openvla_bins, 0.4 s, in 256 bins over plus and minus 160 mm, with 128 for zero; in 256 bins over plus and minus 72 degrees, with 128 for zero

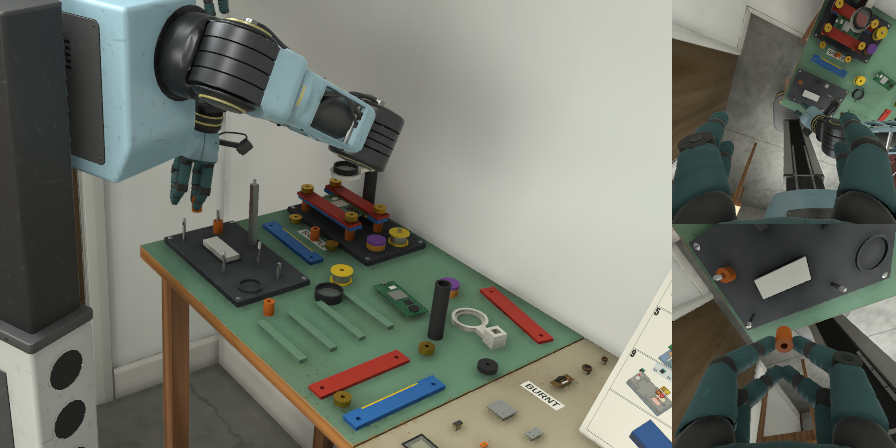R -262 -46 1454, -28 89 37, 28 44 -85, 12, tips 19 -14 130, 19 14 130, -19 3 130, -19 -7 130. L -257 -384 1430, -8 89 45, 86 29 -42, 112, tips 19 66 131, 19 -66 131, -19 -66 131, -19 66 131. Base. Camera 759, 8 -89 -45

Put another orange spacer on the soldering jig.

112 135 157 128 128 128 0 128 133 125 128 121 122 128 121 122 128 135 122 128 128 128 128 128 128 255 128 128 128 128 128 128 128 128 128 128 128 128 128 128 128
